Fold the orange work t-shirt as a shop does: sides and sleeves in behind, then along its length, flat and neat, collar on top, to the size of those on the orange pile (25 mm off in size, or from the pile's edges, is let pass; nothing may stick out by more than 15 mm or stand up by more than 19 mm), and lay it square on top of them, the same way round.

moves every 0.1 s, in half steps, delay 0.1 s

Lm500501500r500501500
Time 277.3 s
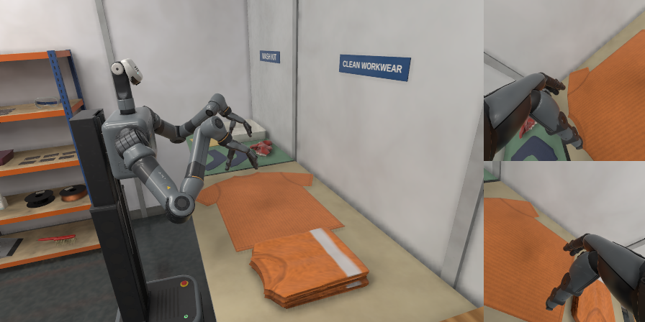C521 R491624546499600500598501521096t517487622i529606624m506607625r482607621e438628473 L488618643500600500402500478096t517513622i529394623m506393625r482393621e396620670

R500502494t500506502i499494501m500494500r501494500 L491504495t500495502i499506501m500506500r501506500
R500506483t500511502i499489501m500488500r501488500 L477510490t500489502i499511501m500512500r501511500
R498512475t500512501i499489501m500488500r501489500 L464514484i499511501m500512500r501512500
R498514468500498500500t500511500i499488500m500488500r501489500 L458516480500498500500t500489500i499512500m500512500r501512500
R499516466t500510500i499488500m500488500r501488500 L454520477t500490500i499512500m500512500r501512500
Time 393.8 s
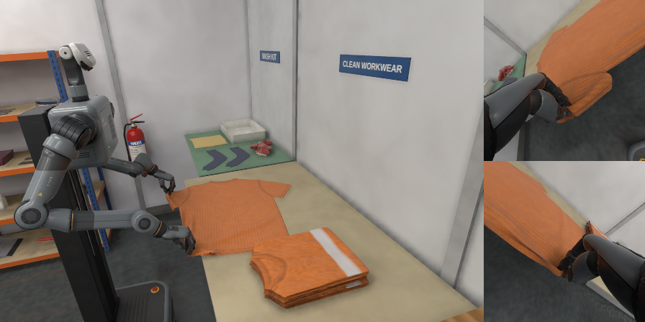C521 R431689495518598505594481527000t507543622i523546623m506559629r487548621e318619461 L387683610500600500404500473000t515460624i524447625m506448625r487452621e276617615

R496496500500500500500 L496498500500500500500
R498498501499502503500
hold
R488498498499500503500
hold
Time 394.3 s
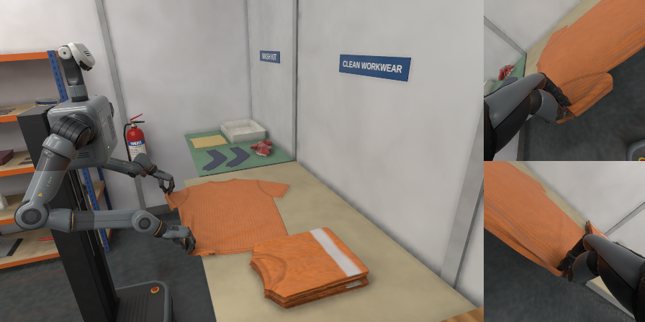C521 R431689495519598505594481526000t507544622i523545623m506559629r487548621e318619462 L386683610500600500404500473000t515460624i524447625m506448625r487452621e276616615

hold
hold
hold
R488500498
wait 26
R490498497500502504500
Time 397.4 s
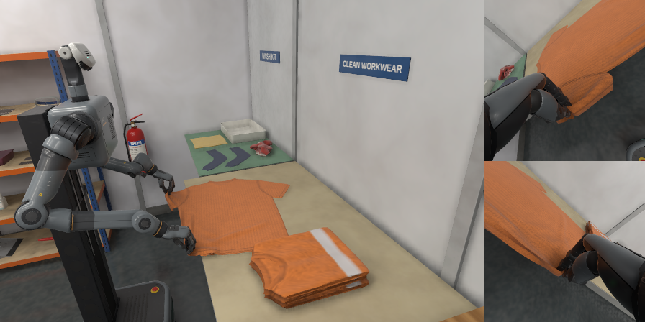C521 R431689495519598505594481527000t507544622i523545623m506559629r487548621e319619461 L387683610500600500404500473000t515460624i524447625m506448625r487452621e276616615

R495498498498502505500
R498494501
R501494502
R501494502
R503492501500500504500
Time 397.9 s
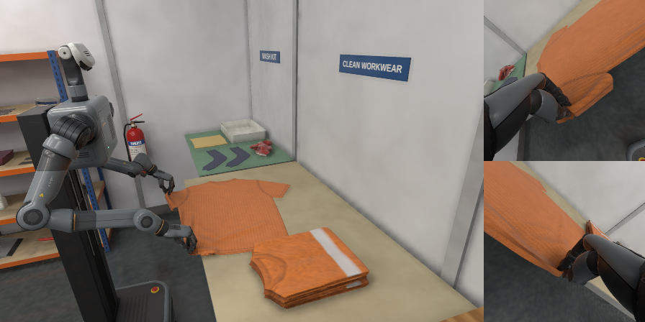C521 R433688495517598505595482526000t507544622i523545623m506559629r487548621e321620461 L386683610500600500404500473000t515460624i524447625m506448625r487452621e276616615

R504492500
R505492502
R505492502
R508492503499500503500
R508492503
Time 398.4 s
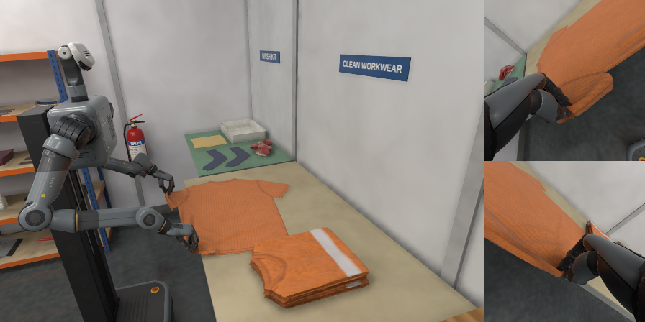C521 R435686496515599504595485526000t507543622i523545623m506558628r487548621e324620459 L386683610500600500404500473000t515460624i524447625m506448625r487452621e276616615

R508490503 L498500501
R510490503
R510492503499502503500
R507492501
R508490503
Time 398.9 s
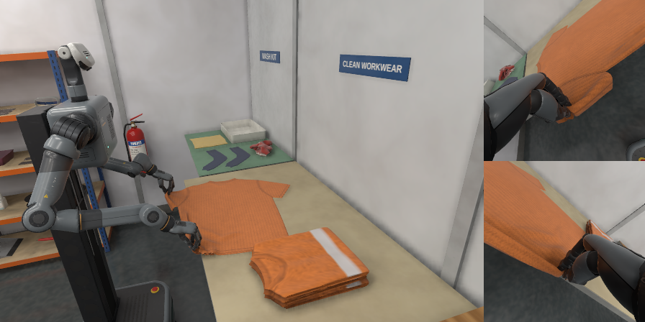C521 R437685496513599504596486526000t507543622i523544623m506558629r487548621e326621459 L386683610500600500404500473000t515460624i524447625m506448625r487452621e276616615

R509490501
R509492501
R509492501499500503500
R508490503
R510488503
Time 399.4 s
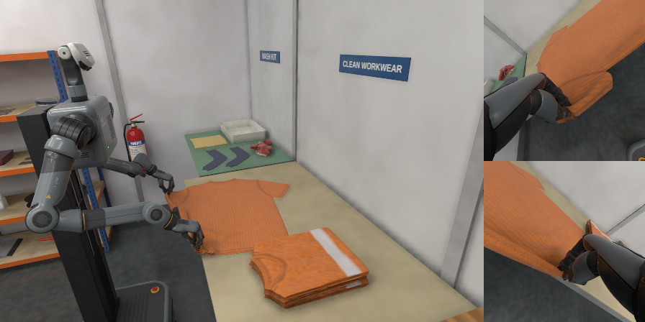C521 R440684496512599503596488526000t507543622i523544623m506558629r487548621e329622458 L386683610500600500404500473000t515460624i524447625m506448625r487452621e276616615

R510488503
R510488503
R507488501500500500500
R503488501
hold
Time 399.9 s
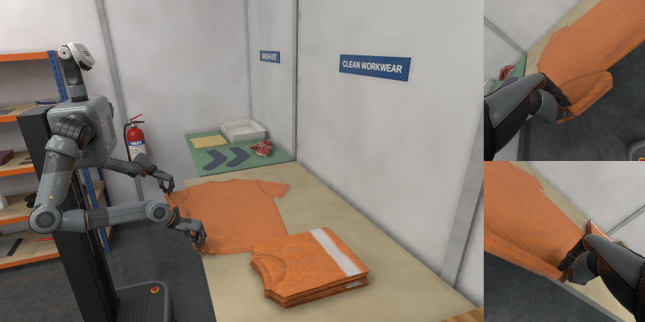C521 R442683497511599503596488526000t507543622i523544622m506558629r487548621e331622458 L386683610500600500404500473000t515460624i524447625m506448625r487452621e276616615

R498498501500500500500
R496496501
hold
hold
hold
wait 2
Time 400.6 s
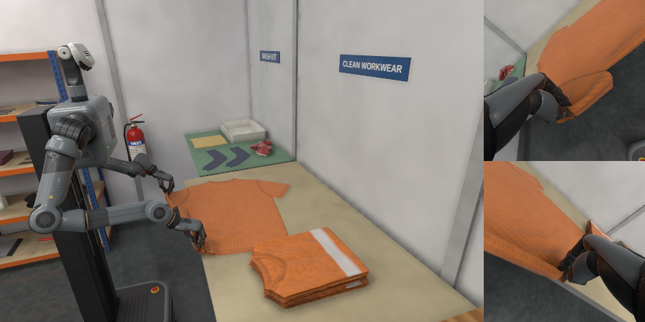C521 R442683497511599504596488526000t507543622i523544622m506558629r487548621e331622458 L386683610500600500404500473000t515460624i524447625m506448625r487452621e276616615

hold
R491496499499500498500
R482502499500500496500
R477508496500500496500
R474512495500500496500
R474516495500500496500
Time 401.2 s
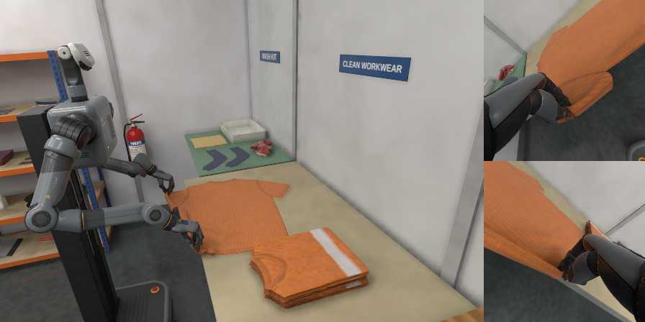C521 R438684496514599504595485526000t507543622i523544622m506558629r487548621e328622459 L386683610500600500404500473000t515460624i524447625m506448625r487452621e276616615

R474522495500498496500
R476524494500498496500
R479522496502500495500
R481518495500500496500
R483516496499500496500
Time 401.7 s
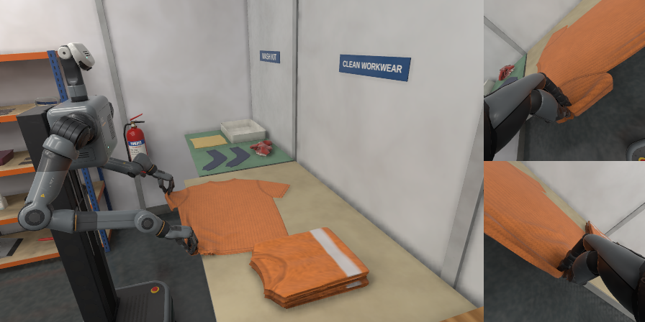C521 R433690495519598505594480526000t507543622i523544622m506558629r487548621e321621462 L386683610500600500404500473000t515460624i524447625m506448625r487452621e276616615

R486512497
hold
R493502499501500502500
hold
hold
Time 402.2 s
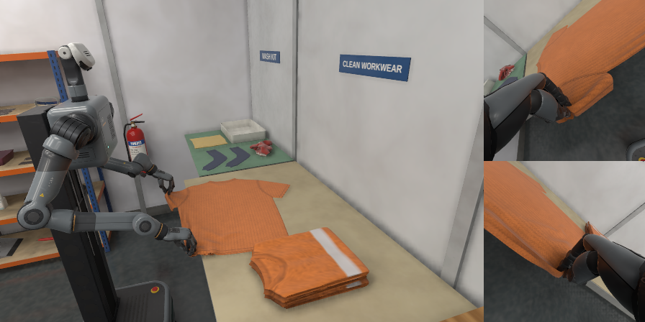C521 R432691495521598505594478527000t507543622i523544623m506558629r487548621e319621464 L386683610500600500404500473000t515460624i524447625m506448625r487452621e276616615

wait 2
R490502497
R486502497
R483502496
R483502496
hold
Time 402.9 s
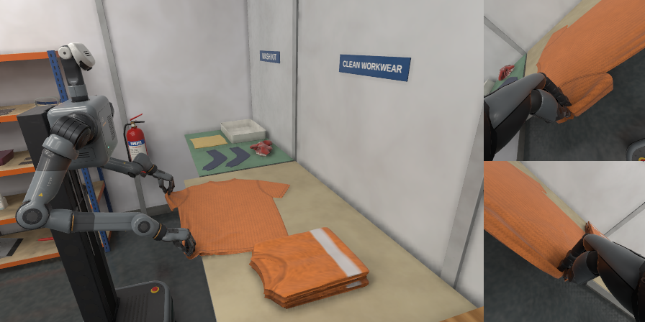C521 R430691495521598505594479527000t507544621i523543622m506558629r487548621e318620464 L386683610500600500404500473000t515460624i524447625m506448625r487452621e276616615

R497500499
hold
hold
hold
hold
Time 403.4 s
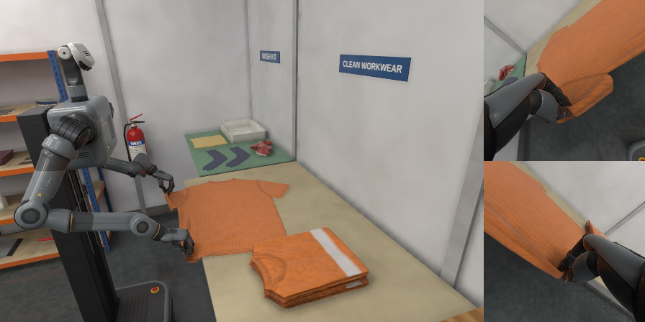C521 R430691495521598505594479527000t507544621i523543622m506558629r487548621e317620463 L386683610500600500404500473000t515460624i524447625m506448625r487452621e276616615

hold
hold
hold
R502494499 L503492501
R502488499 L506482500
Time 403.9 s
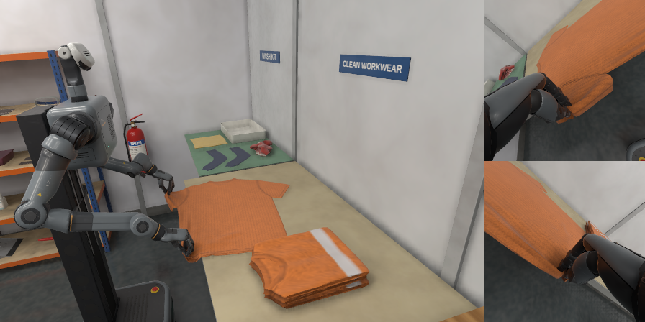C521 R430691495520598505594479527000t507544621i523543622m506558629r487548621e317620463 L386683610500600500404500473000t515460624i524447625m506448625r487452621e276616615

R503484501 L509476501
R504482500 L510476503
R506482500 L512476502
R507480501 L513474501
R509478501 L516472502
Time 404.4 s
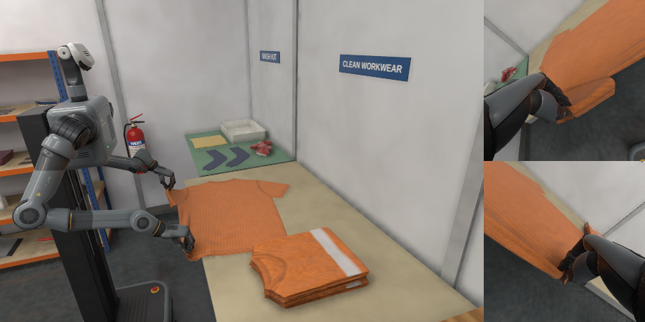C521 R431686495521598505594479527000t507544621i523543622m506558629r487548621e318619461 L389676610500600500404500473000t515460624i524447625m506448625r487452621e278618616

R509478501 L519470503
R509478501 L520470503
R512478502499500503500 L523470504
R515478500499502507500 L525470503499502503500
R516476502499502509500 L527470504500502504500
